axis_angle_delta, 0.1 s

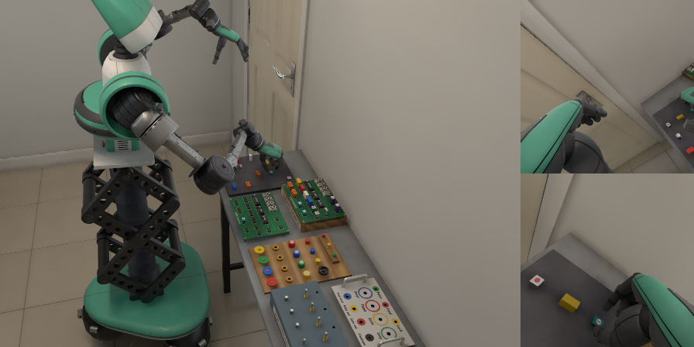R 510 -21 31, 6 0 -100, 100 0 6, 12, tips 15 28 124, 15 66 126, 7 43 74, -10 40 66, -21 39 60. L 400 201 390, 0 0 -100, -100 0 0, 96, tips 15 12 123, 21 -106 124, 4 -106 125, -13 -107 122, -28 -104 102. Base. Camera 30 -1479 1119, 23 77 -59, 96 -27 2

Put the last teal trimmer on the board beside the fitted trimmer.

right position: -0.1 0.0 -0.3; rotation: 0.70 -0.67 0.24 0.2; gripper: 1.2; thumb: 0.0 0.0 0.1; index: 0.0 0.0 0.0; middle: 0.0 0.0 0.0; ring: 0.0 0.0 -0.1; little: 0.0 0.0 -0.1
left position: 0.0 0.0 0.0
base: 0.0 0.0 0.0
